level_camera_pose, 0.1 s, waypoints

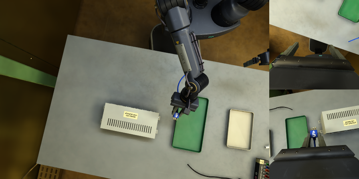R 198 847 -25, -16 83 -54, -96 -1 27, 24. L 572 794 204, 0 100 0, -100 0 -7, 110. Base. Camera 1046, -1 99 11, 100 1 0
R550712244484583446404499527024 L643699301500600500400500493110 B500500500

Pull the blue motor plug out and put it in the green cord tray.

R549712244484583446404499527000 L643698301500600500400500493110 B504508499
